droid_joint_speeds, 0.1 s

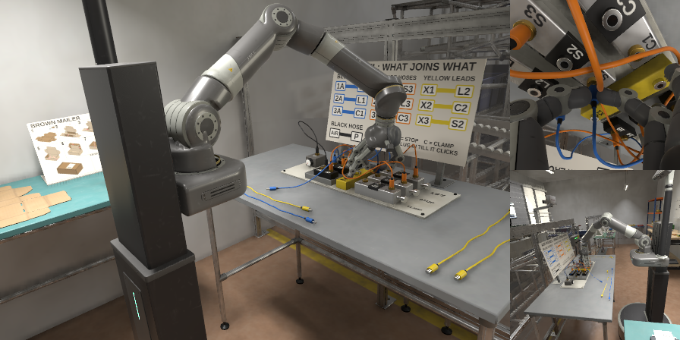R joints -8 52 -37 88 -108 -65 13, 690 -121 77, 15 21 -97, -68 73 5, 5, tips 0 -16 159, 30 95 176, 0 12 162, -30 95 176. Torso joints 809. Base. Camera -375 -801 521, 58 75 -32, 77 -63 -8

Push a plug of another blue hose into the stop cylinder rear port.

[0.02, 0.06, 0.02, -0.03, 0.02, 0.03, -0.02, 1.00, 0.000, 0.000, 0.000, 0.000, 0.000, 0.000, 0.000, 0.000, 0.000, 0.000, 0.000, 0.000, -0.001, 0.000, 0.000, 0.00]
